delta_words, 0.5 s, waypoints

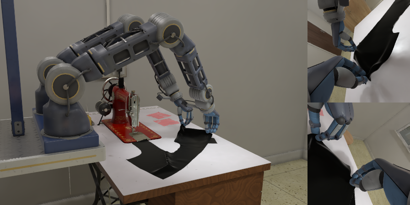R 248 415 1279, 0 100 0, 64 0 77, 0, tips 15 33 104, 18 45 105, 3 44 104, -10 44 101. L 148 412 1370, 0 100 0, -85 0 52, 0, tips 14 -33 105, 18 -45 104, 3 -44 104, -10 -44 101. Camera 455, 0 22 97, 100 -1 0

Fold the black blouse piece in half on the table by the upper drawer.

R right 10 up 35 near 3t500501500i500499500m500500500r500500500 L right 12 up 31 near 4t500499500i500502499m500499500r500500500
